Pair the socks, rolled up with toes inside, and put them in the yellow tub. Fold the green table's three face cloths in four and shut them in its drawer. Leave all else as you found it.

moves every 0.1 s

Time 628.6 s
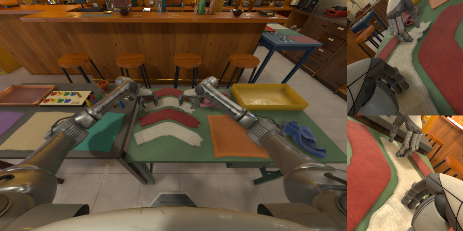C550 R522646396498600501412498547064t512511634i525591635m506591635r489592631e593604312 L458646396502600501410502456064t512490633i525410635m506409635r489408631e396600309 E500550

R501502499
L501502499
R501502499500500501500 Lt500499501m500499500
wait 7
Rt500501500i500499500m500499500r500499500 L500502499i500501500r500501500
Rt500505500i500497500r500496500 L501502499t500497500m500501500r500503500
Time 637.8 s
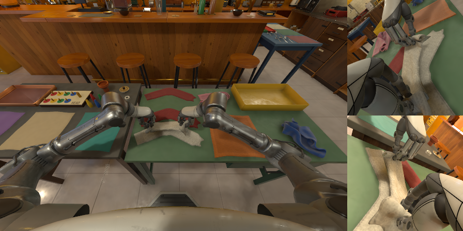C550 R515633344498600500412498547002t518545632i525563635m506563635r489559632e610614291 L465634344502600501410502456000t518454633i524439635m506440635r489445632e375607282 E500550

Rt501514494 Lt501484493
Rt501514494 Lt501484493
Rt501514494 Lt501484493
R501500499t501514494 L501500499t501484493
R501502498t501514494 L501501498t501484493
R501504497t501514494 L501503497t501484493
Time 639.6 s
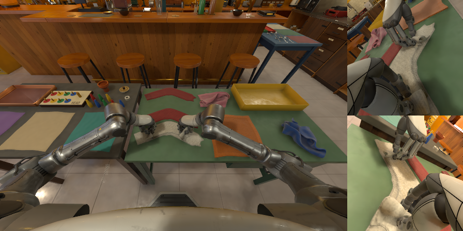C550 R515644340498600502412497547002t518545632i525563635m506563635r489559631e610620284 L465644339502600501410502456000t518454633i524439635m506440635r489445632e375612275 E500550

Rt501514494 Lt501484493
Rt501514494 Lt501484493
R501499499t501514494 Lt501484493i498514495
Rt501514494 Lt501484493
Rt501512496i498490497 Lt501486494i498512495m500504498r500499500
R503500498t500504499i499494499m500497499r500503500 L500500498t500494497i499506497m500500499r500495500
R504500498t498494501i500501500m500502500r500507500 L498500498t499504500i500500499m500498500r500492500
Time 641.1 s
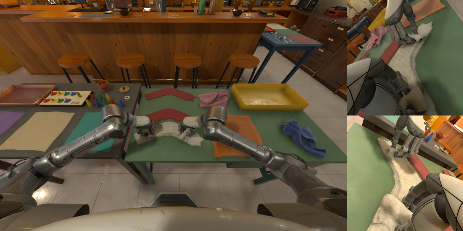C550 R518645338498600502412497547023t515531634i525571635m506571635r489572631e613620281 L462645338502600501410502456022t515468635i525430635m506431635r489430631e373611273 E500550

R504501498t499491500i500506500m500505500r500505500 L498500498t499505500i500495500m500494500r500495500
R504501497t499493500i500504500m500503500r500502500 L498500498t500502500i500499500m500499500r500499500
R504500497t498490500i500507500m500506500r500505500 L498499498t499504500i500496500m500497500r500496500
R504500497r500503500 L498499497t500502500i500498500m500499500r500498500
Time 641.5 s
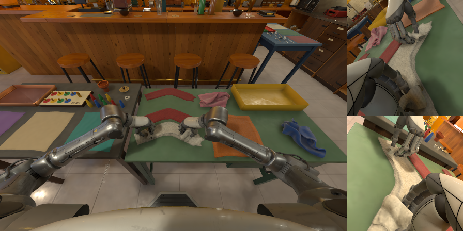C550 R519646338498600502412497547035t514525634i525577635m506576635r489576632e614619280 L461645338502600501410502456029t515472634i525426635m506427635r489426631e372611272 E500550

R504500498t498491500i500507500m500508500r500505500 L498500497t499505500i500495500m500495500r500495500
R504500498m500505500 L498500498t500501500i500499500m500499500r500499500
R504501498i500508500m500507500r500506500 L498499498t499504500i500496500m500496500r500496500
R504501497t500500501m500505500 L498499498t500501500i500499500m500499500r500499500
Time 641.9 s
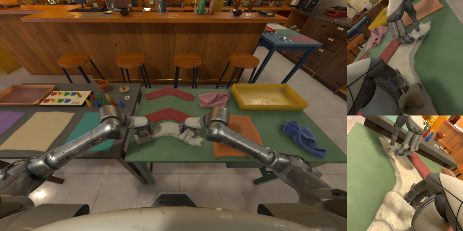C550 R520646337498600502412497547051t513516634i525584635m507583635r489582632e615619279 L460645337502600501410502456037t514476634i525423635m506423635r489422631e371610271 E500550

R503500497t500497500i500509500m500509501r500507500 L498500498t499505500i500496500m500495500r500495500
R503500498r500504500 L498500498t500501500i500499500m500499500r500499500
R504500498t499493500i500508500m500509501r500506500 L497500498t499504500i500496500m500496500r500496500
Rt498491500i499509500m500510500r500507500 L498499498t499506500i500493500m500494500r500494500
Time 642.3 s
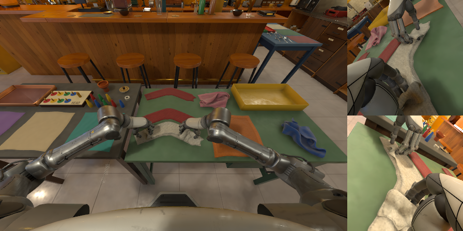C550 R522646336498600502412497547062t513513634i525593635m507591635r488589632e616619278 L459645336502600501410502456043t514479634i525419635m507419635r489419631e370610270 E500550

Lt498510500i500490500m500491500r500491500
Ri500502500 Lt498511499i500489500m500490500r500489500
Rt500499500i501496500 Li500493500
R501500499t500501500i501495500m500501500 Lm500496500r500496500
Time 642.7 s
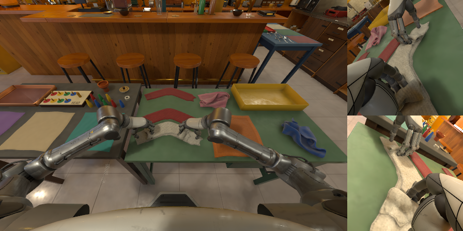C550 R522646336498600502412497547075t511507634i525598635m507598635r488594632e616619278 L458645336502600501410502456067t512491634i525407636m507408635r489407631e370609269 E500550

Ri500496500m500499500 Lt500501500
Rt500501500i500497500
Ri500497500m500498500
Rm500498500
Rm500497500
Rm500497501
Ri500499501
Rm500498501
Rm500498500
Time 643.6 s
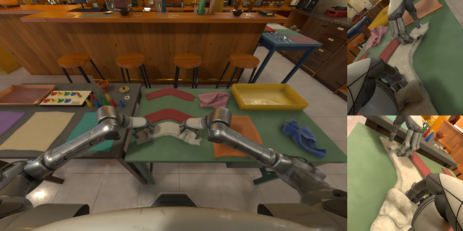C550 R522646336498600502412497547070t512508634i525593636m506594636r488594632e616619278 L458645336502600501410502456069t512492634i525406635m507407635r489406631e370609270 E500550

hold
R501497499 L500496499501499499500
R501493499501500501500m500498500 L500492499501499498500
R501489499501500503500i500500499 L500488498502500497500
R501486499502500504500i500501499m500500499 L501485498502500496500
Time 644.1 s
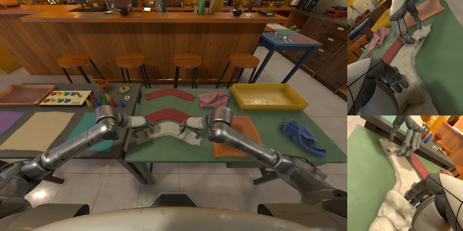C550 R522643336496600503412495547068t512508634i525592636m506592636r488594632e617618278 L458642336505600503411505456069t512492634i525406635m507407635r489406631e369609268 E500550

R500486499502500504500m500501500 L503487499502500496500
R498489500501500503500i500501500 L505490501502500497500
R491492501501500502500m500501500 L512494504501500498500
R484494503 L520496508
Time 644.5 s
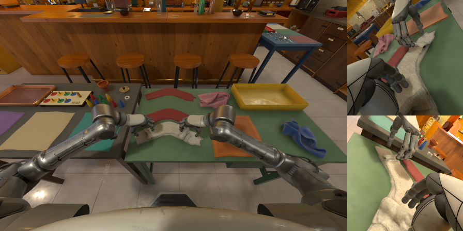C550 R520639337492600505412490547069t512508634i525593635m506593636r488594632e617618279 L460638337509599505411511456069t512492634i525406635m507407635r489406631e369609269 E500550

R479496505 L526498510
R478497505 L527498510
R483498503 L522499507
R489500501 L515499504
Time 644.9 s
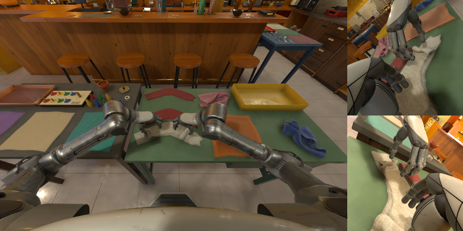C550 R512638338492600505412491547070t512508634i525594635m506594635r488594632e610620284 L470638341509599504411510456069t512492634i525406635m507407635r489406631e377613277 E500550

R495505500 L508504501
R499510500 L503510500
R501512499 L501513500
R501511499 L501511499
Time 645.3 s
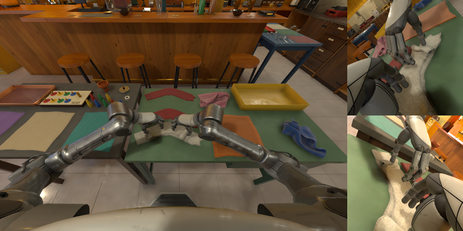C550 R510641339492600505412490547070t512508634i525594635m506594635r488594632e608622283 L472641342510599505411511456069t512492634i525406635m507407635r489406631e378615277 E500550

R501507499 L501507499
hold
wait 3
R501500499
R500501499
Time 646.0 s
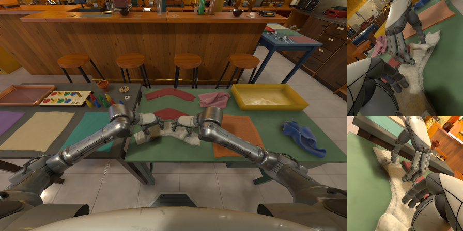C550 R510643339492600505412490547070t512508634i525594635m506594635r488594632e608622282 L472643342510599505411511456069t512492634i525406635m507407635r489406631e379615276 E500550

R500502499 L501500499
hold
R501501499
R501501499 L501500499
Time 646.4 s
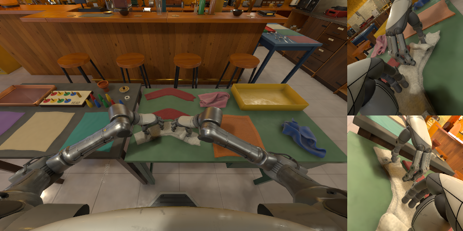C550 R510644339492600505412490547070t512508634i525594635m506594635r488594632e608623282 L472643342510599505411511456069t512492634i525406635m507407635r489406631e379615276 E500550

R501502499
hold
R500501500 L501500499
R500501500
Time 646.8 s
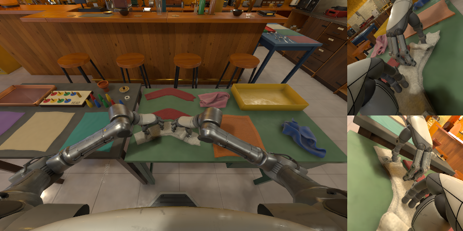C550 R510645339492600505412490547070t512508634i525594635m506594635r488594632e608623282 L472643342510599505411511456069t512492634i525406635m507407635r489406631e379615276 E500550

hold
Rt500501500 L500501500
hold
R501501499 L501500499
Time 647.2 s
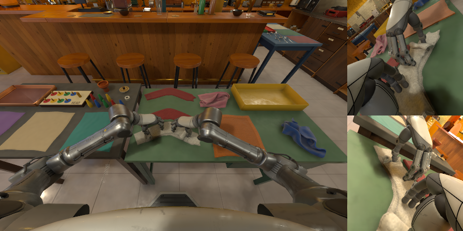C550 R510645339492600505412490547070t512508634i525594635m506594635r488594632e608623282 L472644342509599505411511456069t512492634i525406635m507407635r489406631e379616276 E500550

R503501498500500501500 L499499498
R506500496 L496500497t500501500
R507501495t500501500 L494501496
R508501495 L494501495
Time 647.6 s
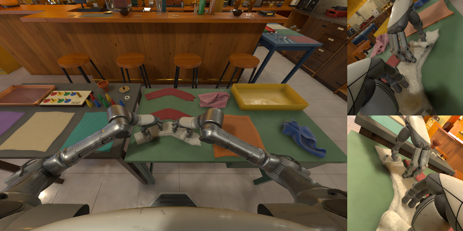C550 R511645338491599505412490547067t512510634i525594635m506594635r488594632e609623280 L470644341510599505411511456069t512492634i525406635m507407635r489406631e377615275 E500550

R508501496t500499500 L494500496
R509501496 L494500496
R508501496t500497500 L495500496
R508501495 L495501496t500499500
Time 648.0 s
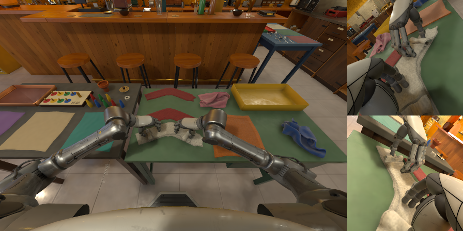C550 R514645337491599505412490547067t512510634i525594635m506594635r488594632e612622278 L467644339510599505411511456069t512492634i525406635m507407635r489406631e375614272 E500550

R508501495 L494501496
R509501495t499496500 L494501496
R509502496 L494501496
R508502496 L494502496
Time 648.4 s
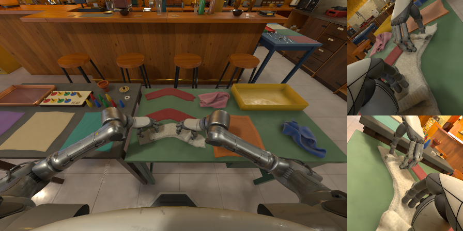C550 R517645335491599505412490547068t512510634i525594635m506594635r488594632e615621276 L464645338510599505411511456068t512491634i525406635m507407635r489406631e373613270 E500550

R508501495t499496500 L494502496
R508501495 L494501496t500501500
R508501495t499495500 L494501496
R508502496 L494502496t499503500
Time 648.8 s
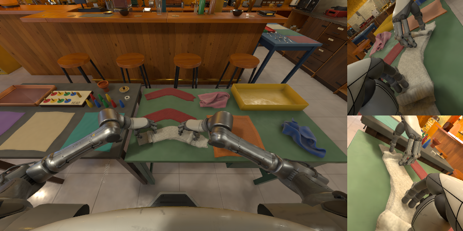C550 R520645334491599505412490547069t512509634i525594635m506594635r488594632e617620274 L462645337510599505411511456066t512489634i525406635m507407635r489406631e371612267 E500550

R509502496 L494502496t499504500
R509502495 L493502495
R509502495 L493502495t499506500
R508502496t499495500 L493502496t499507500
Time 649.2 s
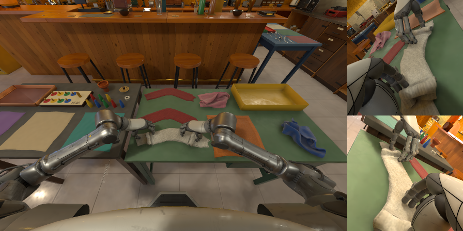C550 R523645332491599505412490547068t512510634i525594635m506594635r488594632e619619272 L459645336509599505411510456065t512488634i525406635m507407635r489406631e368610265 E500550

R506502497 L496502497t499508500
Rt499494500 L498502498t499509500
Lt498510500
Rt499493500 Lt498510500
Lt498510500
Rt499492499 Lt498510499
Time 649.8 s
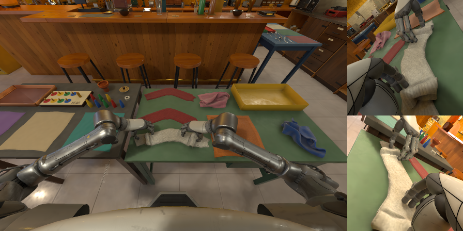C550 R523645332491599505412490547068t512510634i525594635m506594635r488594632e620619271 L458645335509599505411510456067t512490634i525406635m507407635r489406631e367609264 E500550

hold
Lt498510499
hold
Rt499494500
R502502499 Lt499510499
hold
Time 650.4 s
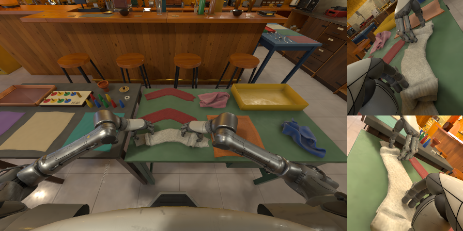C550 R523645332491599505412490547070t511507634i525594635m506594635r488594632e620619271 L458645335509599505411510456069t512492634i525406635m507407635r489406631e367609264 E500550

Rt499495500
hold
Rt499496500
R502500499 L500500499t499508499
R502497499500499500500 L499495499
